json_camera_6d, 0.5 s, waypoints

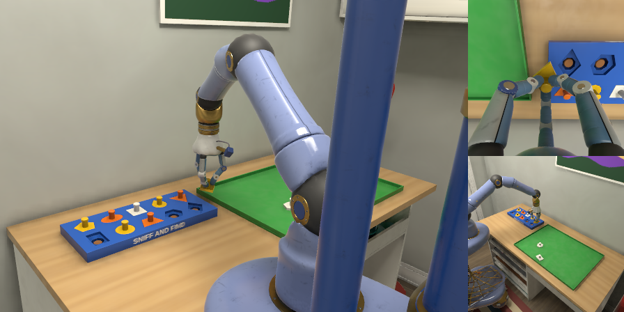R -78 73 1203, -4 94 33, -98 3 -21, 10, tips 0 -13 146, 11 6 146, -12 7 146. Base. Camera 553, 5 -95 -32
{"arm": {"position": [-0.078, 0.073, 1.203], "rotation": [0.210, 0.334, -0.919, -0.977, 0.033, -0.211], "gripper": 0.010, "thumb": [0.000, -0.013, 0.146], "index": [0.011, 0.006, 0.146], "middle": [-0.012, 0.007, 0.146]}, "base": [0.000, 0.000, 0.000]}

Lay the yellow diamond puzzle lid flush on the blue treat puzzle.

{"arm": {"position": [-0.113, 0.109, 1.178], "rotation": [0.400, 0.319, -0.859, -0.916, 0.093, -0.391], "gripper": 0.000, "thumb": [0.000, -0.005, 0.142], "index": [0.000, 0.000, 0.141], "middle": [-0.001, 0.000, 0.140]}, "base": [0.000, 0.000, 0.000]}
